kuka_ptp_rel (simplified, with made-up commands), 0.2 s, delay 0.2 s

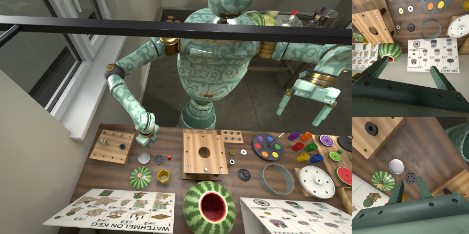R joints 79 56 -84 99 -132 100 135, 477 -313 137, 1 0 -100, -84 55 -1, 36. L joints 111 62 -75 118 124 -106 71, 473 249 421, 47 -17 -87, 34 94 1, 110. Torso joints 360. Base. Camera 810 -176 877, -56 -2 -83, -5 100 1

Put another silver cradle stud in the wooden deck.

R: PTP_REL {A1 -2.98, A2 6.18, A3 0.79, A4 0.28, A5 1.93, A6 -4.13, A7 -3.20}
